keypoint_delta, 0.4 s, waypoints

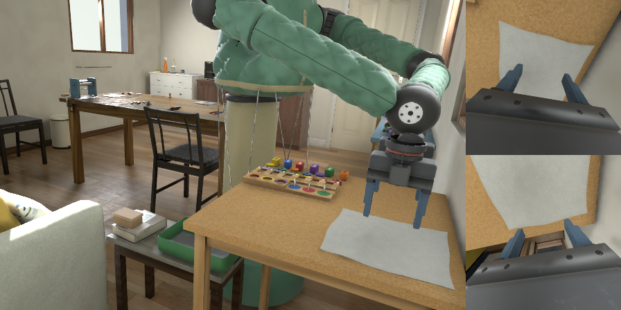R 327 287 611, 0 100 0, 88 0 -48, 80. L 403 287 750, 0 100 0, 88 0 -47, 80. Base. Camera 1151, 1 28 96, 100 -5 0

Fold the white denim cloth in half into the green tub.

R494591500500501499500500497 L495591498499499500500499501 B500500500
